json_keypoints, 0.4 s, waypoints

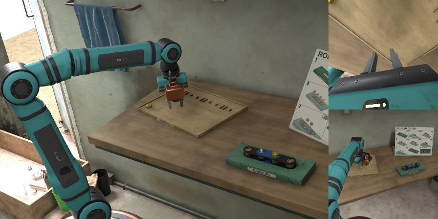R 481 -85 945, 0 -1 -100, 84 -54 0, 35. Camera -495 -1451 1809, 49 74 -46, 78 -61 -14
{"arm": {"points": [481.2, -84.1, 1065.3, 457.7, -69.8, 945.3, 504.2, -99.9, 945.4]}}

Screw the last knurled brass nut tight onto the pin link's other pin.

{"arm": {"points": [479.1, 67.5, 1040.4, 450.9, 69.2, 920.5, 506.3, 66.4, 920.2]}}
